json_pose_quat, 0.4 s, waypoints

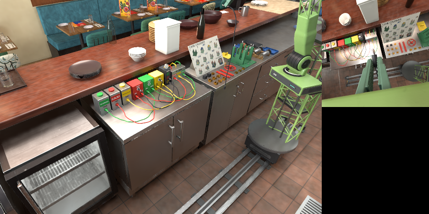R 753 -106 1555, 21 -48 -85, -92 -40 0, 12. Base. Camera 1605 1234 1913, -22 -76 -61, -96 29 -1
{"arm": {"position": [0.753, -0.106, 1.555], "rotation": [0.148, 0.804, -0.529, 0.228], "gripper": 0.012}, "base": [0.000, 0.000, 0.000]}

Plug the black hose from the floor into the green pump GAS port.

{"arm": {"rotation": [0.147, 0.804, -0.529, 0.228], "gripper": 0.000}}
